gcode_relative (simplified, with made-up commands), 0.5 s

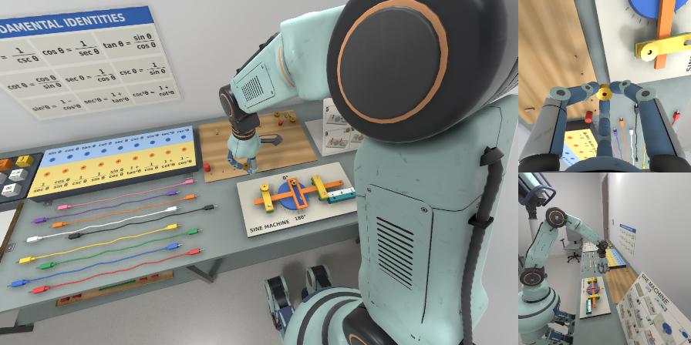R 423 143 95, 1 0 -100, -75 66 0, 19, tips 0 -17 146, 15 8 146, -16 9 146. Base. Camera 45 194 635, 53 -13 -84, -24 -97 0

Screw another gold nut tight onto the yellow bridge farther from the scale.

G91 G1 X-106.7 Y-31.7 Z4.7 A0.3 B0.0 C39.5 S4.6
